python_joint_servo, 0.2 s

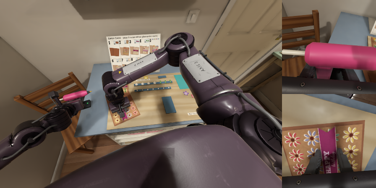R joints 94 14 -111 101 -69 0 -7, 406 -14 26, -1 0 -100, -5 100 0, 33. L joints 38 71 -61 130 -16 -56 93, 529 207 136, 83 -3 -55, -4 -100 0, 47. Torso joints 700. Base. Head -23 55. Camera 122 -26 600, 53 -22 -82, -38 -92 0
right.servo_j([1.634, 0.247, -1.944, 1.759, -1.207, -0.004, -0.122])
right.gripper.move(0.033)
left.servo_j([0.661, 1.231, -1.065, 2.273, -0.275, -0.979, 1.618])
left.gripper.move(0.047)
torso.move(0.700)
base.move(0.000, 0.000, 0.000)
head.move(-0.395, 0.959)

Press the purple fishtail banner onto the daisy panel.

right.servo_j([1.634, 0.249, -1.944, 1.763, -1.206, -0.006, -0.121])
right.gripper.move(0.049)
left.servo_j([0.661, 1.232, -1.064, 2.275, -0.275, -0.979, 1.619])
left.gripper.move(0.046)
